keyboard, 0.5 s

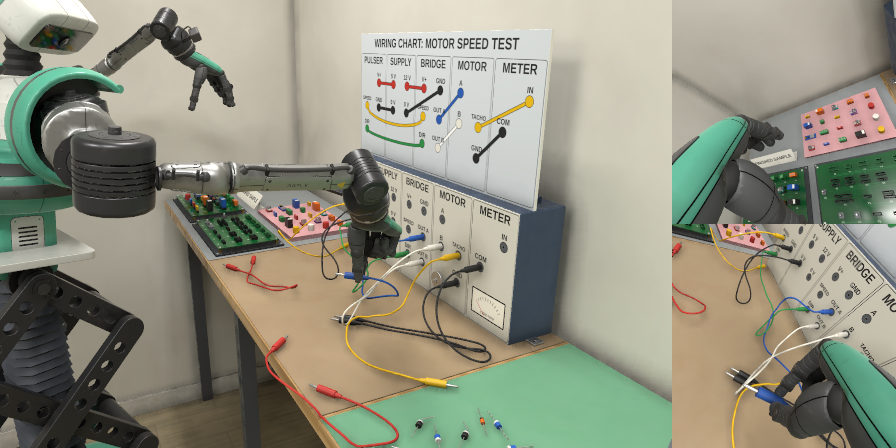R 38 379 898, -11 99 3, 34 1 94, 0, tips 15 37 124, 16 57 126, 7 45 63, -10 42 56, -22 42 51. L -320 157 1489, 0 100 0, -70 0 -71, 96, tips 15 12 123, 21 -106 124, 4 -106 125, -13 -107 122, -28 -104 102. Base. Camera 510, 0 31 95, 100 1 0

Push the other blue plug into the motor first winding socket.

R> d10 r20 w15 i1 e20 j1 thumb 2 0 -1
